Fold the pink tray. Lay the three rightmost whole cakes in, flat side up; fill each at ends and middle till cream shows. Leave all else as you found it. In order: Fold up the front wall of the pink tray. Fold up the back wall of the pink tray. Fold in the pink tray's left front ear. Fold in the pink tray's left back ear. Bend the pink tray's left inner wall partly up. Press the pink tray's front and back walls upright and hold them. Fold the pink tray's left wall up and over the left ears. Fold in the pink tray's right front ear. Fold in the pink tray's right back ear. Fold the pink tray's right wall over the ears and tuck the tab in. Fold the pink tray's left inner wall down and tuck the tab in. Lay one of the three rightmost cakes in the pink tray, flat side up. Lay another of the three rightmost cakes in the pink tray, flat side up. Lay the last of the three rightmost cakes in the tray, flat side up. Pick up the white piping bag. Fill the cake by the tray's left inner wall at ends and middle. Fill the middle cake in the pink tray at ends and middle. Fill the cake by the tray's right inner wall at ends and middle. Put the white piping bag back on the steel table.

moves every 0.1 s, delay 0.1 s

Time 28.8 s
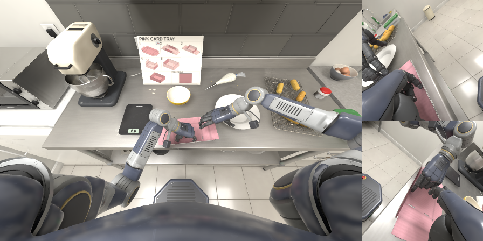C558 R548637326503600500400503497096t515464607i521629608m504629609r487626607l469619590e623564276 L510653315499600500400499498048t515496624i515410626m506457574r490460566l478461560e449628256 E500558

Rr500502499 L497497499t501495495i500509485
L495492499t501489487i500511483
Rt499500500 L492485499500499500500t501489484i501509486
L489479500500497500500t500494489i501503495
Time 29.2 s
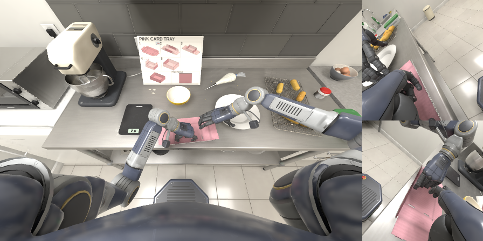C558 R548637326503600500400503497096t516464606i521630607m504630608r488631604l469625584e623564276 L509652315499600500400499498040t516493622i515418617m506457574r490460566l478461560e449628256 E500558

L490481508500490500500t500497494
L493486518500481500500t499497499i500503499m500500499l501500499
L496492523499476501500t500500499i500500499m500499500l501500500
L499497525499474501500t500500499m500500501
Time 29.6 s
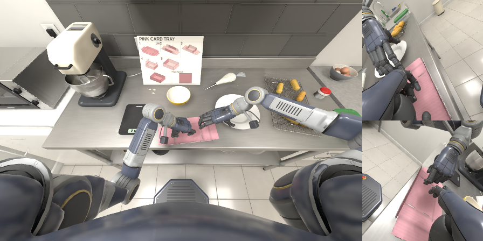C558 R548637326503600500400503497096t515464606i521630607m504630608r488631604l469625583e623564276 L505643319499600500402499482028t516483607i516424608m506457574r490460566l478461560e449628258 E500558

L501499526500473501500i500499500m500500501
L501500525500473501500
R492503496501498500500 L500500525499474501500
R483508493501496500500 L500499525499474501500
